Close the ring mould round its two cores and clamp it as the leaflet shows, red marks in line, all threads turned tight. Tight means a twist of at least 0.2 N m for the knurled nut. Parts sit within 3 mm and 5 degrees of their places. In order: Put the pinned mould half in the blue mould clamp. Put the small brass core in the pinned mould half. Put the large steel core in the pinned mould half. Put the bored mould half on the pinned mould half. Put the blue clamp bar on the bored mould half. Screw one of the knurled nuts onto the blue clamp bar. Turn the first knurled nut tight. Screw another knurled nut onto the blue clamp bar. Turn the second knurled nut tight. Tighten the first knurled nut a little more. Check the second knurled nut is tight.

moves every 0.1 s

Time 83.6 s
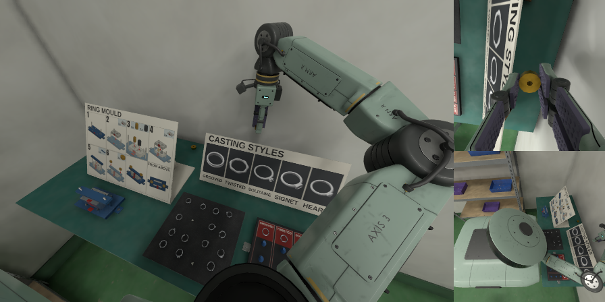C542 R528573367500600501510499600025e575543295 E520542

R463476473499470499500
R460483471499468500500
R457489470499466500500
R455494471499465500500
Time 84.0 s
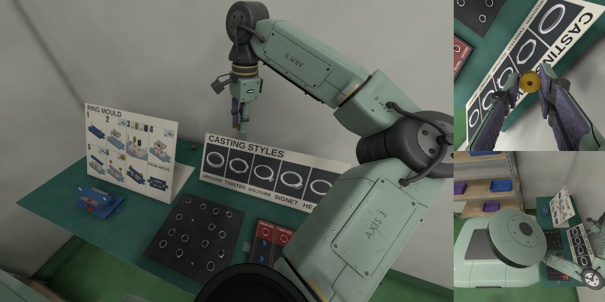C542 R510566354501600501462500593025e572541297 E520542

R452499473500464500500
R451503476499464501500
R450508479499464501500
R450512482499465501500
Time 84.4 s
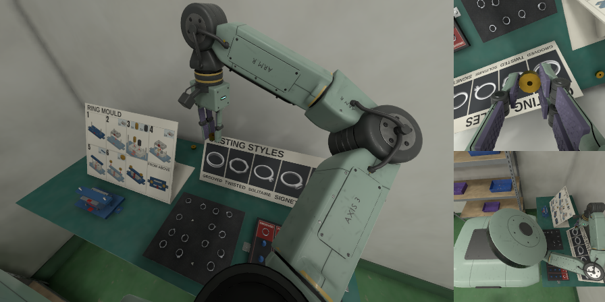C542 R489568344500600500420500560025e565543306 E520542

R450516485500466500500e475498520
R450519487500466500500e473496519
R451521488500467501500
R451522489500468501500
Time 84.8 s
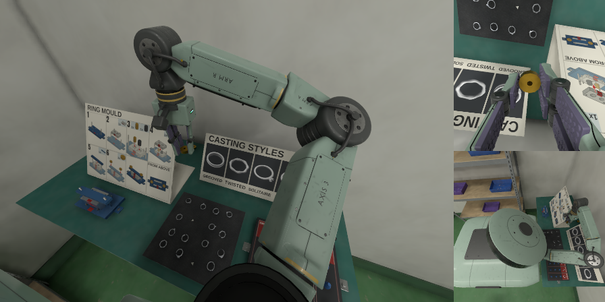C542 R468577339500600500401500514025e552544317 E520542

R451522490500468501500
R451521489500468500500
R452522489500468500500
R451522490500468501500
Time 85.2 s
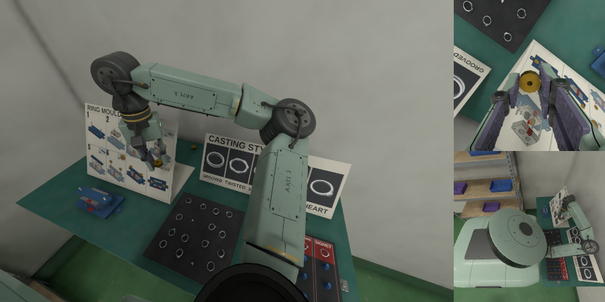C542 R447586334501600500406501466025e535550327 E520542

R451521490500468501500e458511515
R452521489500468501500e460499508
R452521489500468501500e459500506
R452521490501469501500
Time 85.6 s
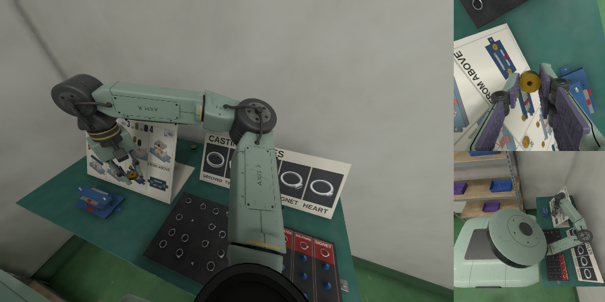C542 R425595329501600500433500426025e516552332 E520542

R451522490501468501500
R452521490500468501500
R452521489500468501500
R456521490500471501500
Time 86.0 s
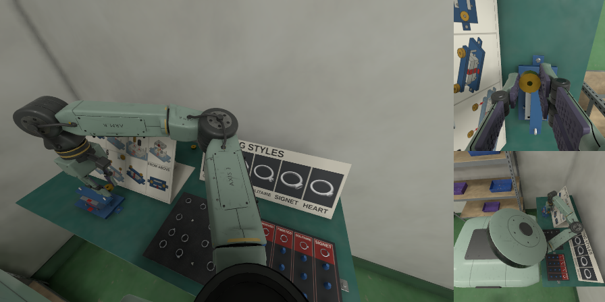C542 R405605324501600500474500403025e495558334 E520542

R470519494501480501500
R485518498501489501500
R495511500
hold
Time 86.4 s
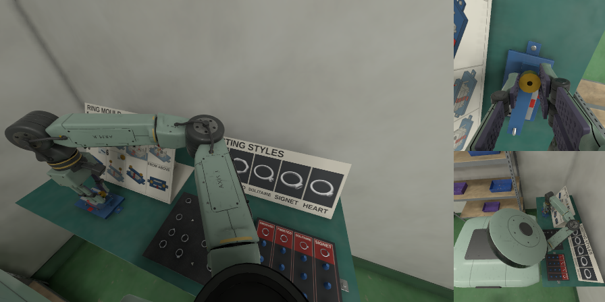C542 R398611323500600500489500401025e487562333 E520542

hold
hold
hold
R500502501
R500504501
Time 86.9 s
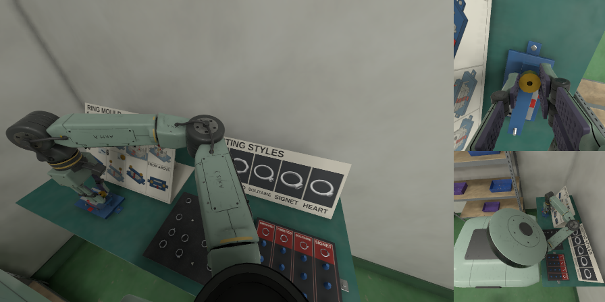C542 R398611323500600500489500401025e487563333 E520542

R500505500
R501505500
R501506500
R500505500
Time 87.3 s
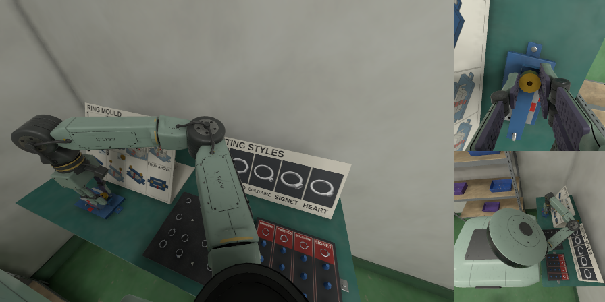C542 R398614323500600500489500401025e488564333 E520542

R500503500
R500501501
hold
hold
R500501501500512500500
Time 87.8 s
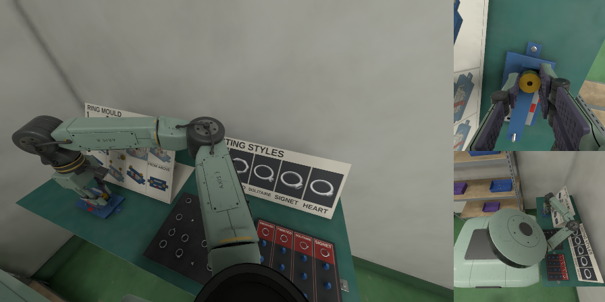C542 R398614323500600500487500401025e488564333 E520542

R500501501500525500500
R500501501500537500500
R500501501500547500500
R500501501500551500500
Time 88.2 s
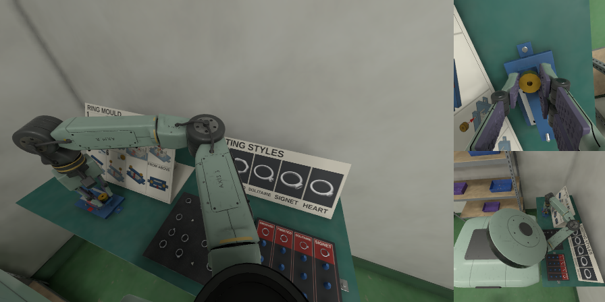C542 R398614323500600500434500425025e488562333 E520542

R500501501500552500500
R500501501500553500500
R500501501500552500500
R500501501500552500500
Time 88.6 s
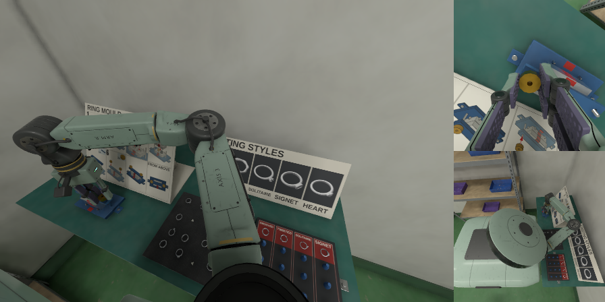C542 R398614323500600500400500492025e488559333 E520542

R500501501500551500500
R499501501500551500500
R499501501500551500500
R499501501500552500500
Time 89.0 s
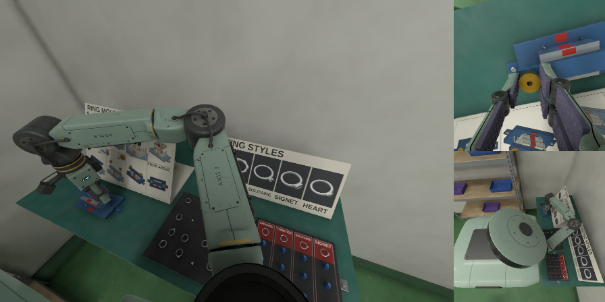C542 R398614323500600500422500563025e489555332 E520542

R499501501500552499500
R499501502500552500500
R500500502501552500500
R500500502501551500500e499500500
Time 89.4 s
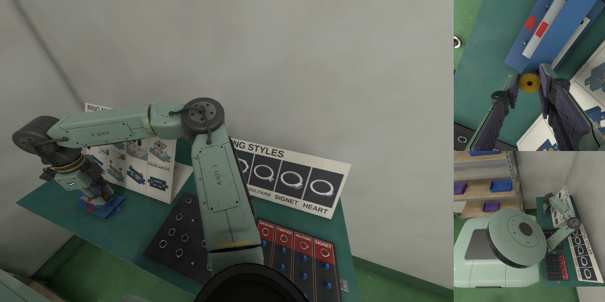C542 R398614323500600500488500599025e489550330 E520542

R500500502500551500500
R500500502500552500500
R500500502501551500500e499498499
R500500502501551500500e499504501
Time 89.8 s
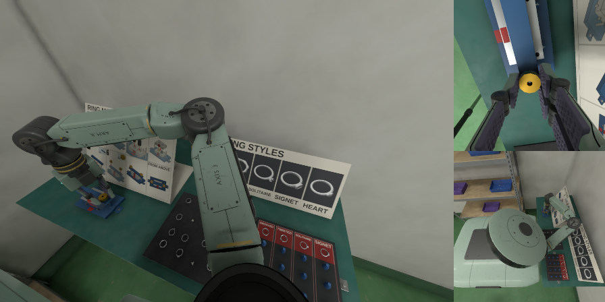C542 R398614323500600500561500580025e489550330 E520542

R500500502500551500500
R500500502500552500500e499494498
R500500502500552500500e499503501
R500500502500551500500
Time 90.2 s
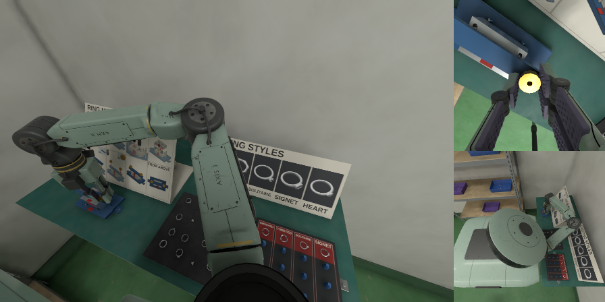C542 R398614323500600499599500515025e489550330 E520542

R500500502500549500500e499497499
R500500502501542499500e500505502
R501500502501530500510
R501500502500506500509
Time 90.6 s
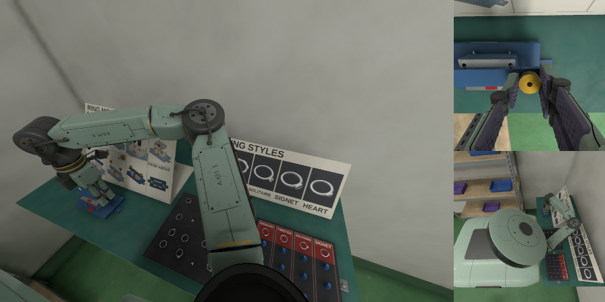C542 R399614323500600500593501464028e489551330 E520542

R500500501500482500500
R499500499500464500500
R500500499500454500500
R500500500500450500500
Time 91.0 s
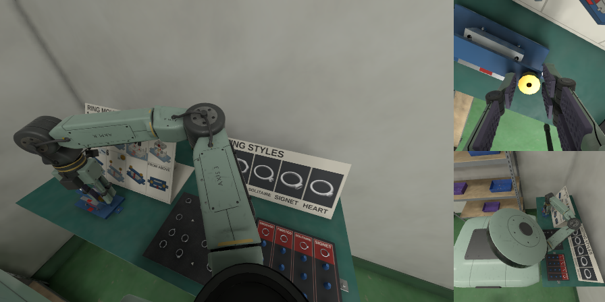C542 R398614323500600500598500519034e489554331 E520542

R500500500501448500500e498513503
R500500499501449500500
R500500500500449500500
R500500500500448499500
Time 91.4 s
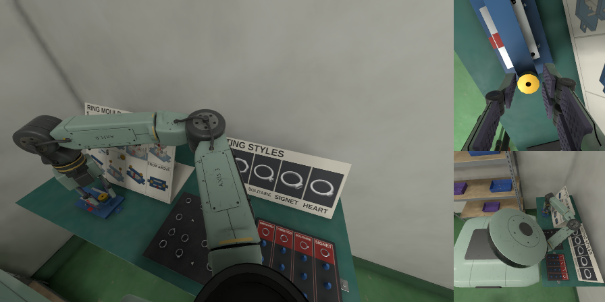C542 R398614323500600500558500582034e488558332 E520542

R500500500500449499500
R500500500500448500500
R500500500500449500500
R500500500500449500500
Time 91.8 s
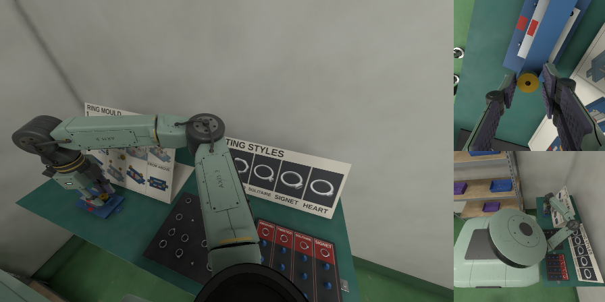C542 R398614323500600500485500599034e488561333 E520542

R500501500500449500500
R500501500500449500500
R500500500500450500500
R500499500500449500500
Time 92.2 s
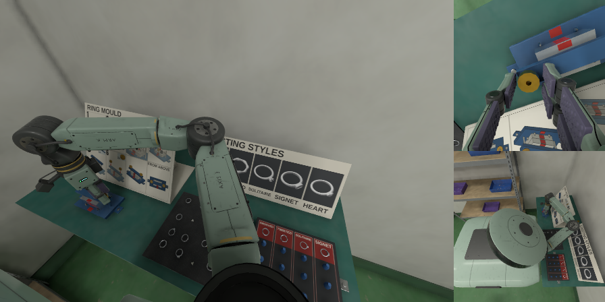C542 R398614323500600500420500560034e488564333 E520542

R500500500500449500500
R500500500500449500500
R500500500500449500500
R500500500500449500500e499508501
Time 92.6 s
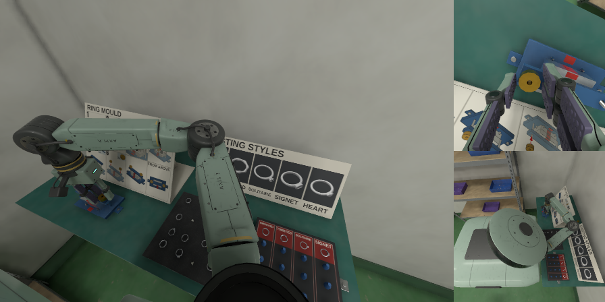C542 R398614323500600500401500487034e487566334 E520542

R500500500500449500500
R500501500500450500500
R500500500501450500500
R500500500501449500500
